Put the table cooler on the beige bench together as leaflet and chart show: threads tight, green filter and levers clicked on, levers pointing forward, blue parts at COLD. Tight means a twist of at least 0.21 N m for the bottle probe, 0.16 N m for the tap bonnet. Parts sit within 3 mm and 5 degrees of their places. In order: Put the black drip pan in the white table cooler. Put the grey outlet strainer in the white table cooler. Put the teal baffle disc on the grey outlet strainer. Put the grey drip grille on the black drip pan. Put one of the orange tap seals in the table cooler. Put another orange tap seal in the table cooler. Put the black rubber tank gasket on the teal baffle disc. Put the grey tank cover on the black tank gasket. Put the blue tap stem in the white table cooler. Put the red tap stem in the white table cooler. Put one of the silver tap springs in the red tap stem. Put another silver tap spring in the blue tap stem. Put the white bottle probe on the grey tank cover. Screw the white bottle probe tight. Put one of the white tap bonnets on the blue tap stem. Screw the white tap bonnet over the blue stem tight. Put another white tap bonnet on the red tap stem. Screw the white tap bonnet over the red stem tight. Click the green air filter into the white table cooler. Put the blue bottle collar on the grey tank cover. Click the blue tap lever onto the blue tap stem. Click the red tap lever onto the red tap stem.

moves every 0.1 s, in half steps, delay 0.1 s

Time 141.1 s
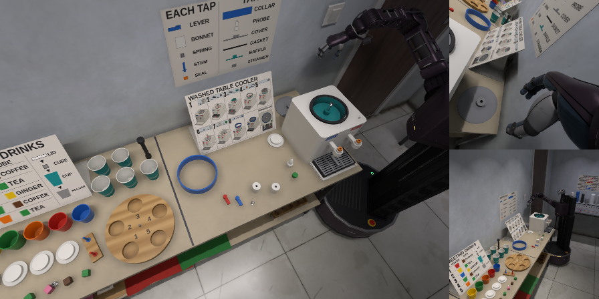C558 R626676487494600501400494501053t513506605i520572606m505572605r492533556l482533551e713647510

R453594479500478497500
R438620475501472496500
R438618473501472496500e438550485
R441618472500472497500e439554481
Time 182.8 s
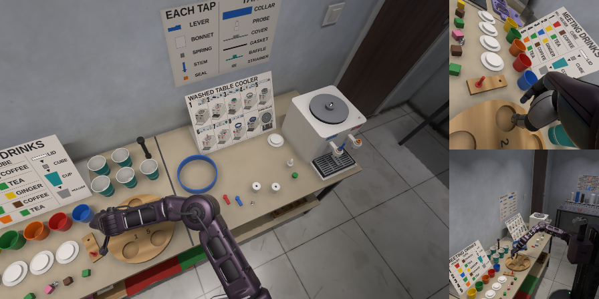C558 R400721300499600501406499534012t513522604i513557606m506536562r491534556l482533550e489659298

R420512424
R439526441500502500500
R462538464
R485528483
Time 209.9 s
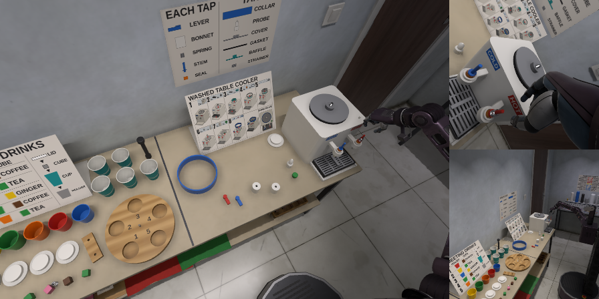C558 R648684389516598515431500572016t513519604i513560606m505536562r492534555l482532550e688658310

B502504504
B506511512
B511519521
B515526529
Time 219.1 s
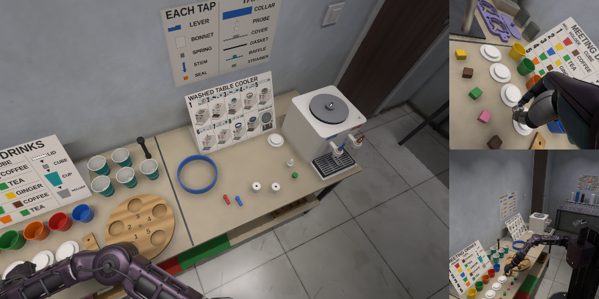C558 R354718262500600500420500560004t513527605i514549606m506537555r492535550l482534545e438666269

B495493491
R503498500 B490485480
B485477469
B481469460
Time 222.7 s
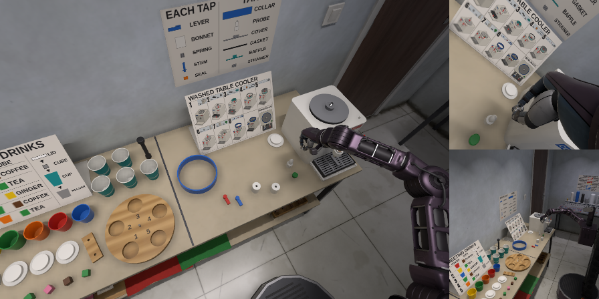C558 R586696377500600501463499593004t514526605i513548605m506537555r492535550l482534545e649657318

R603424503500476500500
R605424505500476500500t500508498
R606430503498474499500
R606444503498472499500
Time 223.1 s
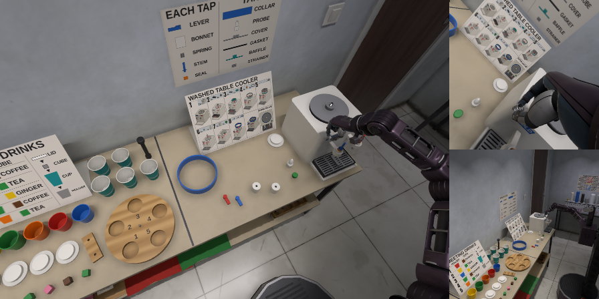C558 R608680378500600500447500585004t514526605i513548605m506537555r492535550l482534545e664655313

R586492503500472500500
R559540502500476500500
R529566502500484500500e528532493
R508564499e522522491
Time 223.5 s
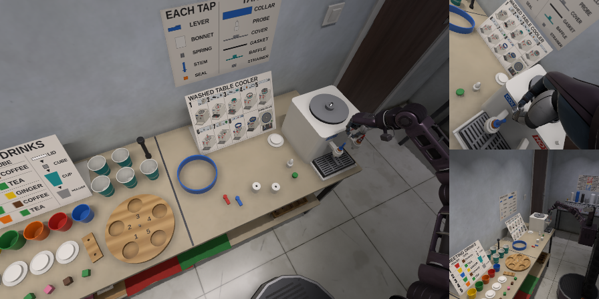C558 R624681379499600500433500574004t513526605i513548605m506537555r492535550l482534545e673658309

R498540496e512512494
Re505506496
hold
hold
R503506500500500497500
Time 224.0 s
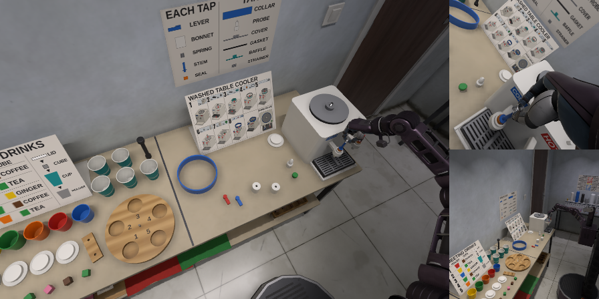C558 R624688379499600500431500573004t513526605i513548605m506537555r492535550l482534545e675661308

R507512500
R506512499
R503508500
hold
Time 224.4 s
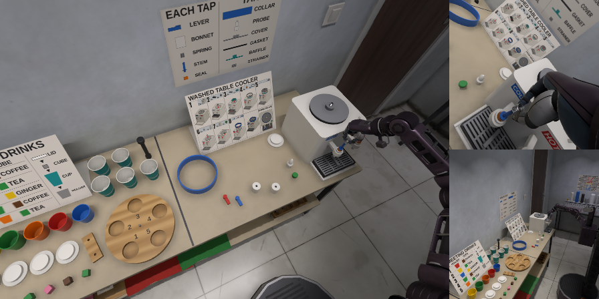C558 R625690379500600500431501573004t513526605i513548605m506537555r492535550l482534545e676661308

hold
hold
R498500496
R496502495
R498506496
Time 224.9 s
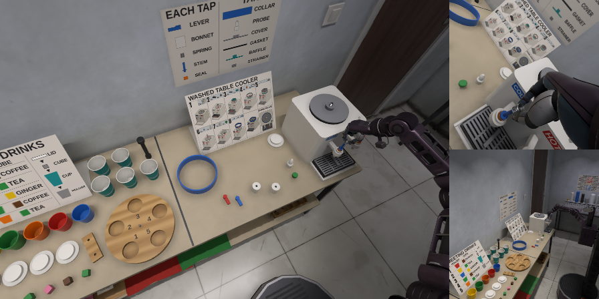C558 R625691379500600500431501573004t513526605i513548605m506537555r492535550l482534545e676662308

R500510497
R500520497
R500530497
R498536499
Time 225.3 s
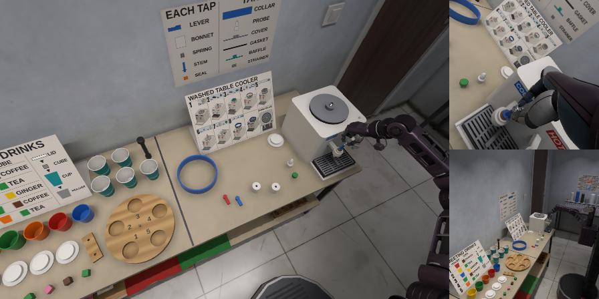C558 R625694379500600500431501573004t513526605i513548605m506537555r492535550l482534545e676663308

R498534499
R497526498
R498516496
R500506497
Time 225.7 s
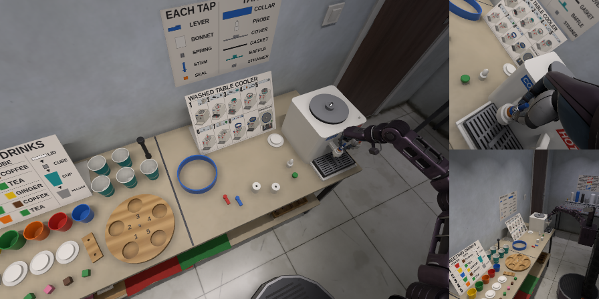C558 R625701379501600500431501573004t513526605i513548605m506537555r492535550l482534545e677666308

hold
hold
hold
Rt500504499i500496499
Rt500499500i500499500
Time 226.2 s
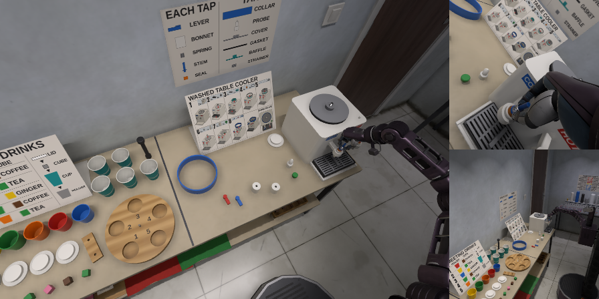C558 R625701379500600500431501573004t513526605i513548605m506537555r492535550l482534545e678666308

Rt500498500i500502500
Rt500496500i500504500
Rt500493500i499510500m500500502r500500501l500500501
Rt500495500m500499504r500500503
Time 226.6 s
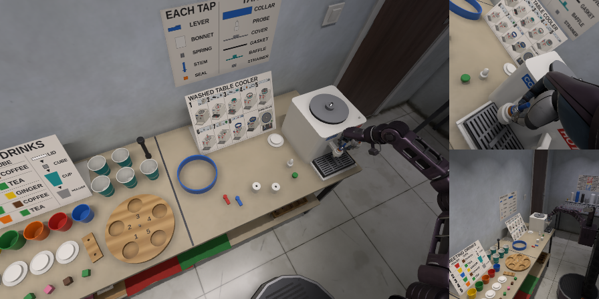C558 R625701379500600500431501573008t513523605i513550606m506537555r492535550l482534545e678666308

Rt500498500m500499504l500500501
Ri500501500m500500504r500500503l500500501
Rt500501500m500500502l500500501
Rm500500502r500500502l500500501
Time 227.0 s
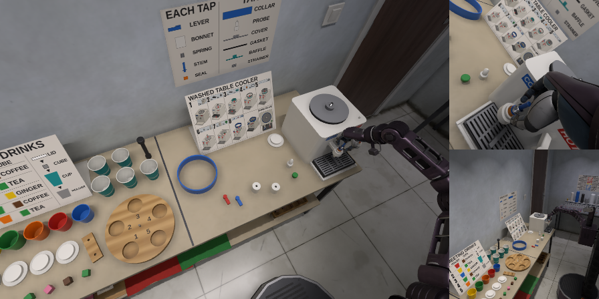C558 R625701379500600500431501573016t513519605i513559606m506537560r492535553l481534547e678666308

Rl500500501
Rl500500501
Rr500499501l501499502
hold
Rl501499502
R497496498
R497484498
R497468498
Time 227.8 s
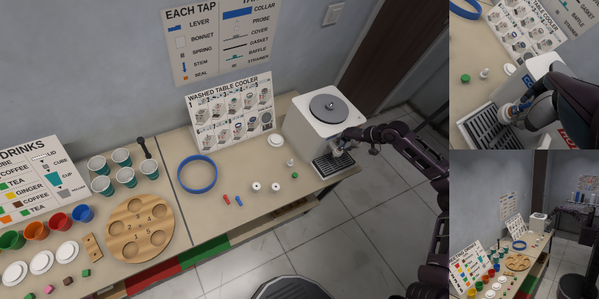C558 R625701379500600500431501573015t513520605i513558606m506536562r492534556l482533550e678666308

R498444499
R500432497
R498452496
R498480496
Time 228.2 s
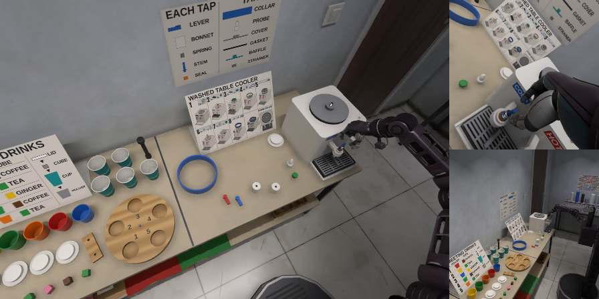C558 R625690379500600500431500573015t513520605i513558606m506536562r492534556l482533550e676663308

hold
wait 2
Rt500499500i500502500m500500501
Rt499493501i501509501m499501509
Rt499482501i501519501m498512530
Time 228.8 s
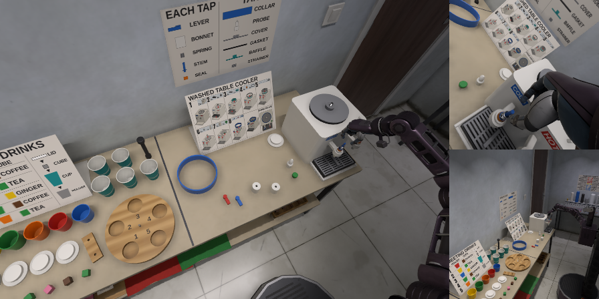C558 R625689379500600500431501573015t513520605i513559606m506536562r492534556l482533550e676662308

Rt500475499i504524499m497534539
Rt500477497i503519497m500550530
Ri506512497m502536512
Rm502520502
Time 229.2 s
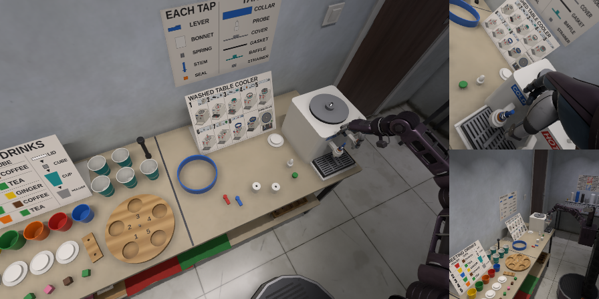C558 R625689379500600500431501573058t512499605i515581606m503558599r492534556l482533550e676662308

Ri503502500m501509500
hold
hold
hold
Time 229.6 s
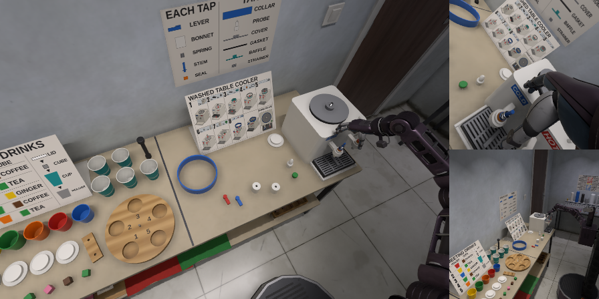C558 R625689379500600500431501573081t512489603i520590604m505589606r492534556l482533550e676662308

R466476502t500517502i500489501m500488500
R431458505500502500500i500488501e453468519
R397464507501504498500t500514501i500488500m500489500
R384484507503504500500t500509500i500489500m500488500
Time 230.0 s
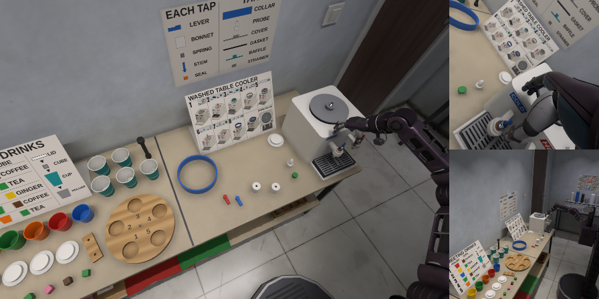C558 R619685380500600499432501573066t512502605i520579606m505580606r492534556l482533550e671659311

R381508507502504501500t500501500i500499500m500498500
R387526507500504500500t501507499i500497500m500496499r500500498l500500498
R402554506500506500500t500501500i500500499m500499500r499500500l500500499
R424582505t500505500i500497500m500496500r500500499l500500499e455526516
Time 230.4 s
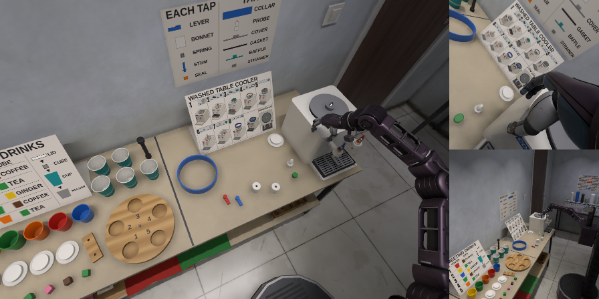C558 R596686382501600500434501575052t512509605i520573606m505573605r492534555l482533550e655657316

R454604500502504501500t499500500i500496500m500496500r500500501l500500501
R480614497t500503499i500498500m500498499
R495618496502504501500t500499500m500499500
R498616499i500499500m500499500
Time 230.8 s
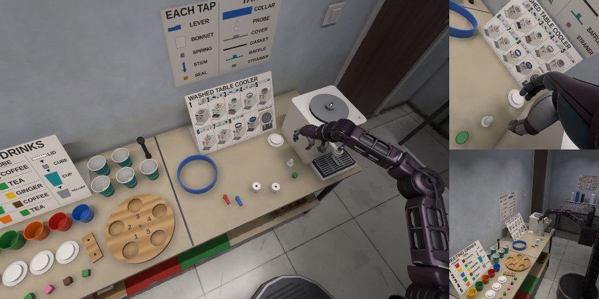C558 R585706382501600500436501577044t512512604i520568605m505569605r492533555l482533550e649664319

R500602497e498544506
R500582497e498536503
R500546497e500522500
Re501506498
